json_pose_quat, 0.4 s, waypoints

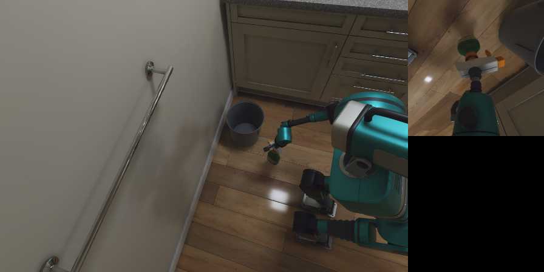R 331 -285 310, 16 -9 -98, 85 -49 18, 0. Camera 331 322 1710, 27 -36 -89, -93 -32 -16
{"arm": {"position": [0.331, -0.285, 0.310], "rotation": [0.076, 0.862, 0.498, 0.046], "gripper": 0.000}}

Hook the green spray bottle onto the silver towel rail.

{"arm": {"position": [0.332, -0.285, 0.350], "rotation": [0.077, 0.862, 0.498, 0.047]}}
